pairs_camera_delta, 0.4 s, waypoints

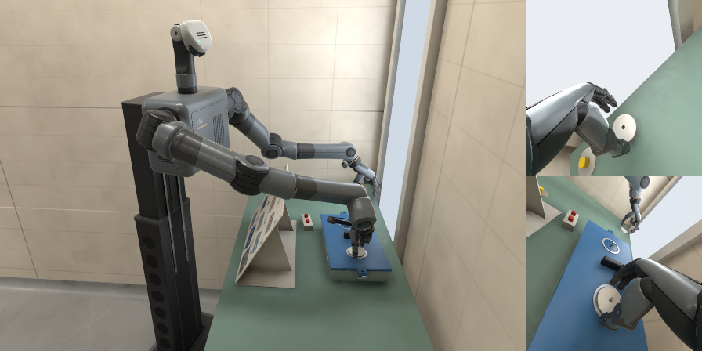R 316 244 1250, 3 91 41, 39 -39 83, 58, tips 16 9 123, 27 83 125, 6 84 124, -13 41 64. L 475 74 1729, 2 91 41, -96 -9 25, 68, tips 16 -5 123, 27 -89 124, 6 -89 124, -13 -40 67. Base. Camera 810, -1 -91 -40

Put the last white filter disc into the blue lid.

R: position x=-1 y=-19 z=-8 grip=+1 thumb thumb_x=+0 thumb_y=+0 thumb_z=+0 index index_x=+0 index_y=+0 index_z=+0 middle middle_x=+0 middle_y=-1 middle_z=+0 ring ring_x=+0 ring_y=+0 ring_z=+1 | L: position x=-1 y=+0 z=+0 rotation rx=-0.3 ry=+0.6 rz=+0.6 grip=-1 thumb thumb_x=+0 thumb_y=+0 thumb_z=+0 index index_x=+0 index_y=+0 index_z=+0 middle middle_x=+0 middle_y=+0 middle_z=+0 ring ring_x=+0 ring_y=+0 ring_z=+0 | base forward=+0 left=+0 turn_left=-0.1
